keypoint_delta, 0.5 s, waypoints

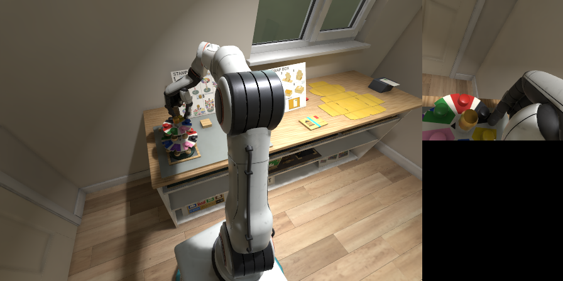R -150 471 621, -2 99 -10, -98 0 22, 20, tips 22 36 176, 22 95 178, 9 60 94, -14 57 84, -31 58 77. Camera 688, 0 72 69, 100 0 0

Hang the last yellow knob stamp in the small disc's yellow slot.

R501483505504499496495499497t500500500i500501500m499503510r500500507l501497506
